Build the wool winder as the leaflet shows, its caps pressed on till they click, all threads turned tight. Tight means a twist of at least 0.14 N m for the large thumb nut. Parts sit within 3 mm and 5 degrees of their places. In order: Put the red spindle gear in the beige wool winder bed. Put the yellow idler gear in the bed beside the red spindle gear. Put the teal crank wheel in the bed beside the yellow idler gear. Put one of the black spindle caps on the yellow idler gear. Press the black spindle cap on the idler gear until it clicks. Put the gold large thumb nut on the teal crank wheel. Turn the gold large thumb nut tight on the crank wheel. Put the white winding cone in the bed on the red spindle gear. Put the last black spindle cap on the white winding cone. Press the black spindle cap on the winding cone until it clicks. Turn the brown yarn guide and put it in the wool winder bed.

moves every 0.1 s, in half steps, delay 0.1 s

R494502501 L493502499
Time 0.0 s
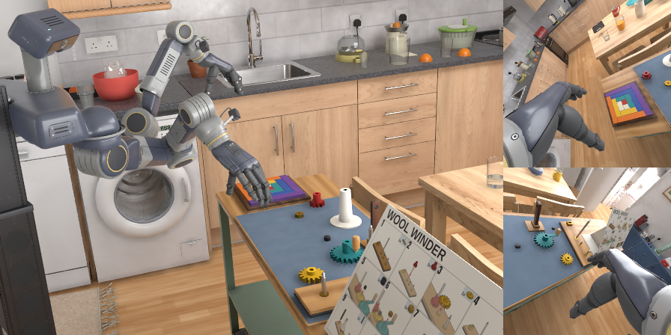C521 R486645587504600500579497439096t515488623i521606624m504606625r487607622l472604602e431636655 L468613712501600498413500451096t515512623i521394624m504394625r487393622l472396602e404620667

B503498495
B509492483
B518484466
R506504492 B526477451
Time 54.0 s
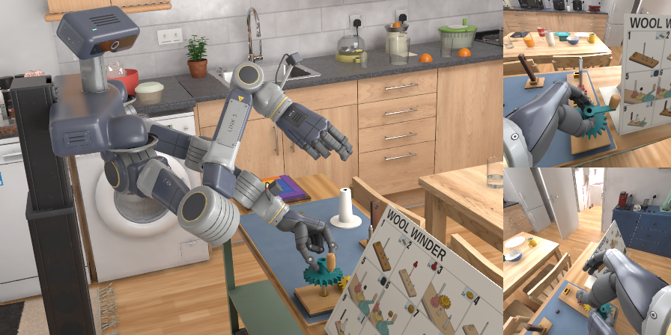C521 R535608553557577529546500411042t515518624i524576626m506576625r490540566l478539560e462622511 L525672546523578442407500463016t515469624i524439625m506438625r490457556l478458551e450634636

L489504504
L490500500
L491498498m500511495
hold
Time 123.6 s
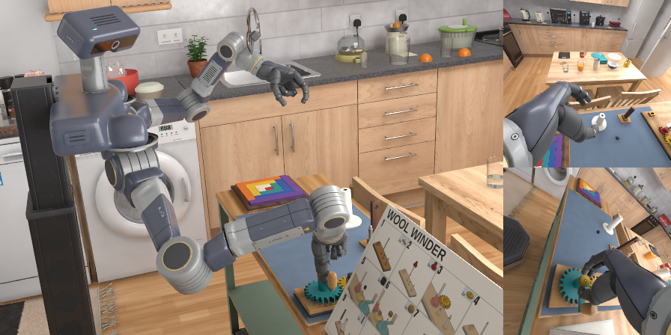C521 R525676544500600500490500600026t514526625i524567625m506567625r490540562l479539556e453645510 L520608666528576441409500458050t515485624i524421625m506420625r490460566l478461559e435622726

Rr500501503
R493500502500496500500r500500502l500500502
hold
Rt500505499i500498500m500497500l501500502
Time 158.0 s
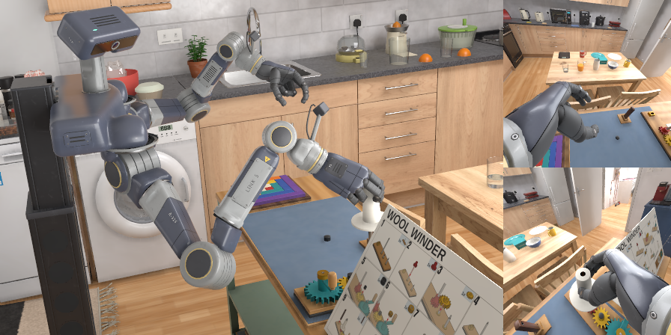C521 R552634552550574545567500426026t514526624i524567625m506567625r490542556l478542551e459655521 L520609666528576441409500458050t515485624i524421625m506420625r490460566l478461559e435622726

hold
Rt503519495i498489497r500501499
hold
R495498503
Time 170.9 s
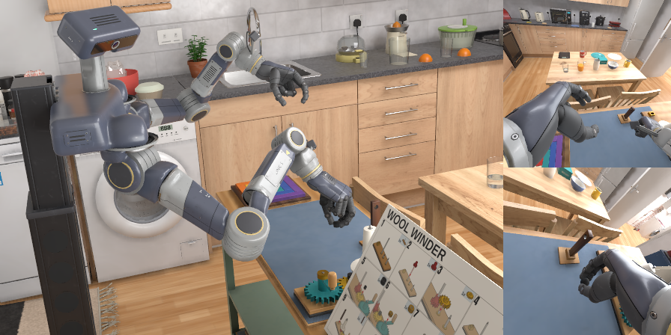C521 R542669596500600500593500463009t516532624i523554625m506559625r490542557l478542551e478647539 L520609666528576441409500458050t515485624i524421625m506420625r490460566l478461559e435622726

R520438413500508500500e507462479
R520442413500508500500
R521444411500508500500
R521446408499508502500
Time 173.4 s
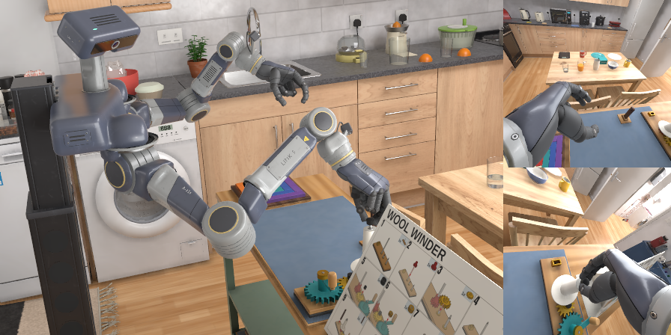C521 R553650554499600500588501453009t515532624i524554625m507559625r490543556l478542551e471636522 L520609666528576441409500458050t515485624i524421625m506420625r490460566l478461559e435622726

R496508499
R497508500
R496508502
R496508502
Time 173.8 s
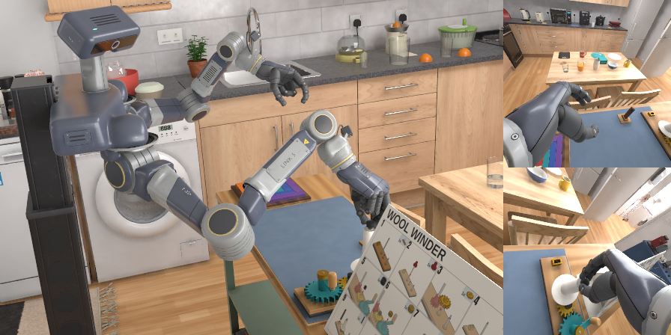C521 R553651554499600500588501453009t515532624i524554625m507559625r490543556l478542551e470637522 L520609666528576441409500458050t515485624i524421625m506420625r490460566l478461559e435622726

hold
hold
hold
Rt500504499i500499500m500497499
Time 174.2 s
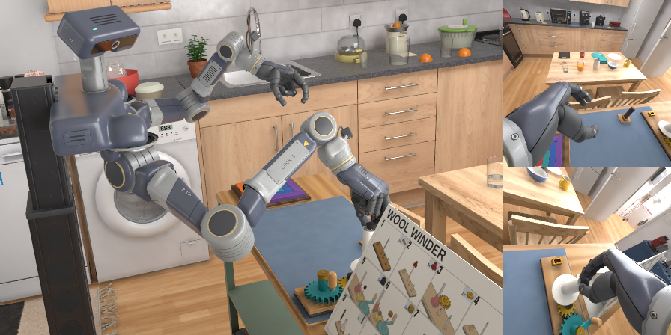C521 R553652554500600500588500453009t515533624i524554625m507559625r490543556l478542551e470637522 L520609666528576441409500458050t515485624i524421625m506420625r490460566l478461559e435622726

Rt500499500i500501500m500499500
Rt500498500i500502500m500501500
Rt500498500i500503500m500502500
Ri500502500
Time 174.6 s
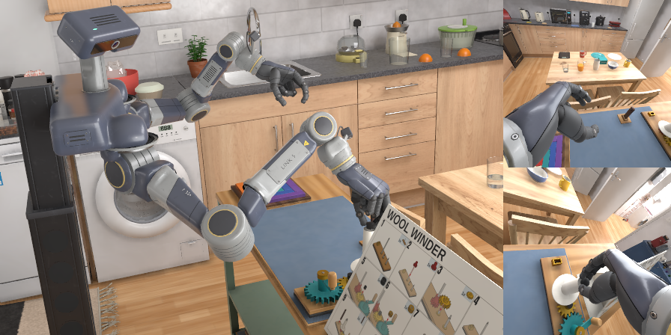C521 R553652554499600500588501453012t515531624i524555625m507561626r490543556l478542551e470637522 L520609666528576441409500458050t515485624i524421625m506420625r490460566l478461559e435622726

hold
R494500501t500502500
R493498499
R494494498
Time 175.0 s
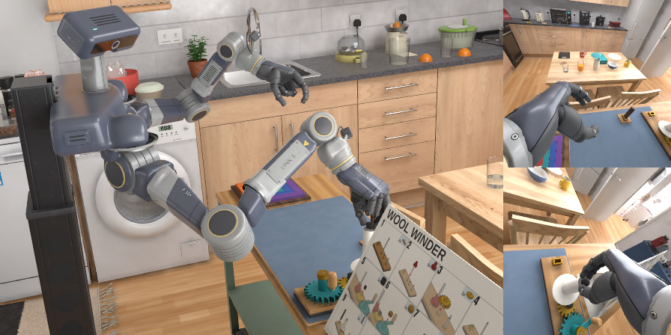C521 R553652554499600500588501453013t515531624i524556625m507562626r490543556l478542551e470637522 L520609666528576441409500458050t515485624i524421625m506420625r490460566l478461559e435622726

R493488496
R493490496
hold
R496500499501500498500
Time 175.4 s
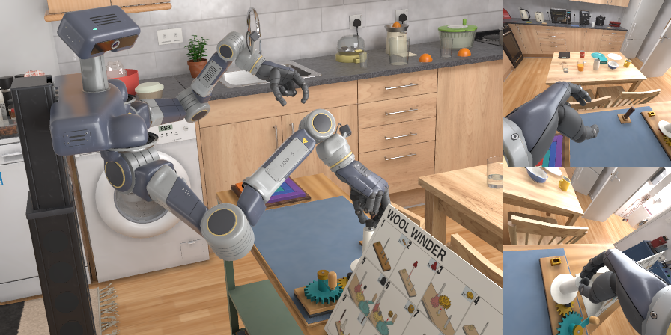C521 R553650553500600500588500453013t515532624i524557625m507562626r490543556l478542551e470637521 L520609666528576441409500458050t515485624i524421625m506420625r490460566l478461559e435622726

R497500500
hold
R496500502
hold
Rt500505500i500497500m499494499r500497510l501497509
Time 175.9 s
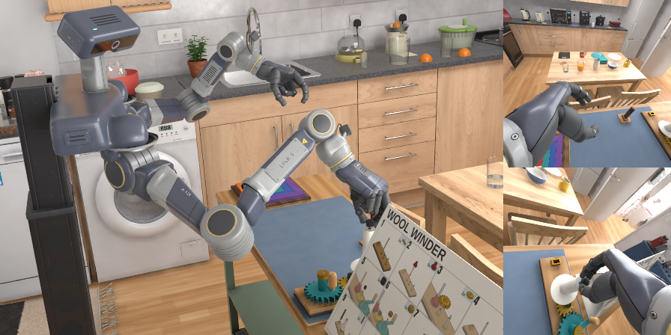C521 R553650553500600501588500453013t515532624i524557625m507562626r490543556l478542551e470637521 L520609666528576441409500458050t515485624i524421625m506420625r490460566l478461559e435622726

hold
Rt500499500i500496500m500499499
Ri500496500m500500499
Rt500505499i499500500m500497499
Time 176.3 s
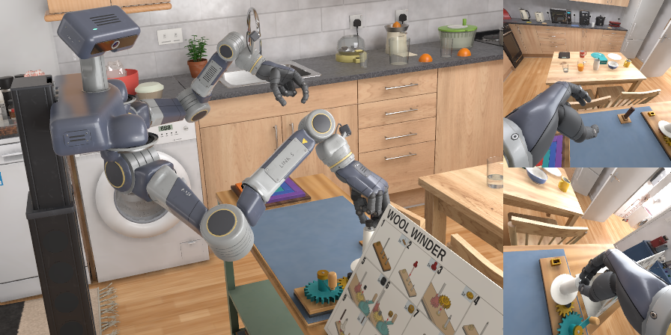C521 R553650553500600500588500453011t515531625i524553625m506561625r490540566l479539560e470637521 L520609666528576441409500458050t515485624i524421625m506420625r490460566l478461559e435622726

Rt501510498i499499499m500495499r500500499l500501499
Rt501512498i499499499r500500497l501500497
Ri499497499m500494498
Rt500508498r500500497l501500497
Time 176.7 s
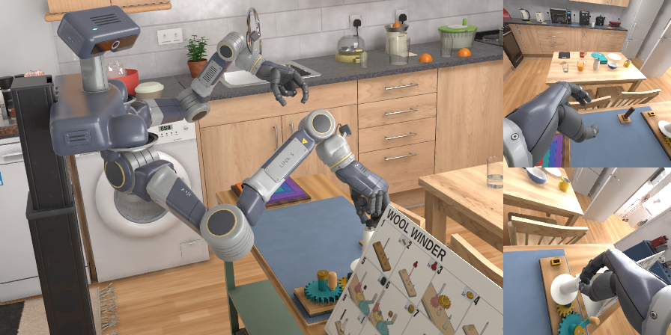C521 R553650553500600501588500453008t516534625i524553625m507561626r490540564l479539558e470637521 L520609666528576441409500458050t515485624i524421625m506420625r490460566l478461559e435622726

Rr500500497l501500497
hold
Rr500500497l500500498
hold
R496498502i500498499r500501497l500501498
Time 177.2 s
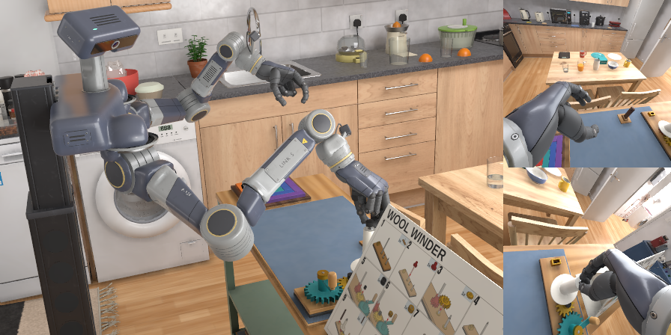C521 R553650553500600500588500453007t516534625i523553625m507561626r490540560l479539554e470637521 L520609666528576441409500458050t515485624i524421625m506420625r490460566l478461559e435622726

R498494506
R498494509
R496500505t499508497m499493497r500501499l500501499
R496504502
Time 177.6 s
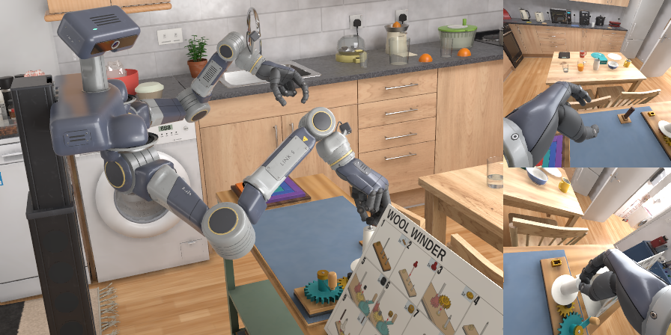C521 R553649554500600500588500453007t516534625i524553625m507561626r490541558l479540553e471636522 L520609666528576441409500458050t515485624i524421625m506420625r490460566l478461559e435622726

R494506501
R494506501t499507498i499499500r499501499l500501499
R497508500
R497508500
